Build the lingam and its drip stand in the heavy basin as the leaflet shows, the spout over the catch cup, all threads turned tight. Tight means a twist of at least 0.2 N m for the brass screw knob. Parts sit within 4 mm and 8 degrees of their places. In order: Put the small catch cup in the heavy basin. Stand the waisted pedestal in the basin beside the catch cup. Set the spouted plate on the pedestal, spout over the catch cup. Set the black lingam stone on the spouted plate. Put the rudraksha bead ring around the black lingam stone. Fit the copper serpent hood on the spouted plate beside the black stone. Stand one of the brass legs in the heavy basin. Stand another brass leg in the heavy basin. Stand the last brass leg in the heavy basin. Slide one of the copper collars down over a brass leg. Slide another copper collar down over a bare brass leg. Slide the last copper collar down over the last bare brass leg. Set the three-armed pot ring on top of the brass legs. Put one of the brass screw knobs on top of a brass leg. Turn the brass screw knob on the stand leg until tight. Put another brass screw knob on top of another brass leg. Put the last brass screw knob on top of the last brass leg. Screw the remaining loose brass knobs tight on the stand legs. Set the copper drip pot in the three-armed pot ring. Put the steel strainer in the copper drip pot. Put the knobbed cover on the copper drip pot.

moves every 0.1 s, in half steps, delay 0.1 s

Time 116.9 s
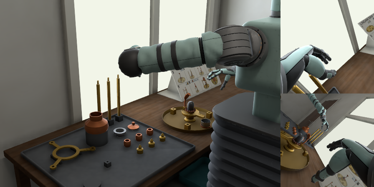C521 R600637645438577488424437484081t513491603i520589604m505589605e670618589 L495610606519589542548529417028t512481604i520440605m505441605e494565495

R531494497 L465486508468504516500
R527496494499502498500 L468488509468504513500
R524494494 L468488506471502514500
R521494496 L469490503474502512500
R518496495 L469492501478502510500
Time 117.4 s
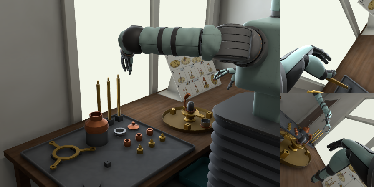C521 R608636644438578488424437485081t513491603i520589604m505589605e676618587 L485608608506599513543509410028t512481604i520440605m505441605e497551508

R514496496 L465498494484502508500
R512494497 L461504487492502505500
R509496496 L467506486
R507496496 L478504488499500503500
L490500492
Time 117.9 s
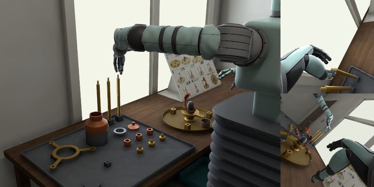C521 R612636644438578488424437485081t513491603i520589604m505589605e679617587 L475609606501600500540500409028t512481604i520440605m505441605e500552514

hold
hold
hold
hold
R498496497
R497496495
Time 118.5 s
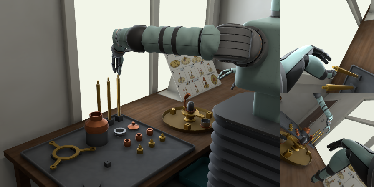C521 R612636644438578488424437485081t513491603i520589604m505589605e679617587 L474609606499600500540500409028t512481604i520440605m505441605e500552513

hold
hold
hold
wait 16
L502512496
L502530496
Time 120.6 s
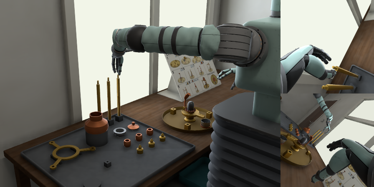C521 R612636643438578488424437485081t513491603i520589604m505589605e679617586 L474610606499600500541500409028t512481604i520440605m505441605e500552513

L501546497
L501558497
L500558496
L500550496t500498500i500503500m500502500
L501538497t500495500i500506500m500505500
